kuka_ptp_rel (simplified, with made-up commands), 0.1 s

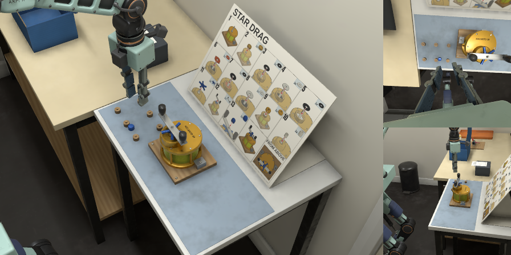R joints -26 28 -16 95 9 58 -7, 525 119 951, 0 0 -100, 23 -97 0, 33. Torso joints 310. Base. Camera 116 -679 1857, 38 52 -76, 81 -58 1

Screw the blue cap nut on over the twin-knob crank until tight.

PTP_REL {A1 1.09, A2 0.62, A3 2.54, A4 0.50, A5 -1.26, A6 -1.38, A7 -8.30}
